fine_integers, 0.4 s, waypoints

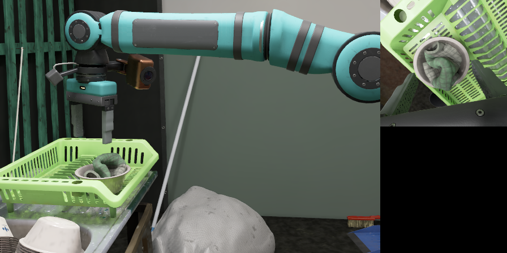R 924 612 165, 5 3 -100, 96 28 5, 82. Camera 80 1006 371, 77 -61 -21, -63 -78 -2
92383,61245,16539,18710,24987,798,8190

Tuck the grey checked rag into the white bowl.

91528,62792,19202,18594,24823,1613,10018
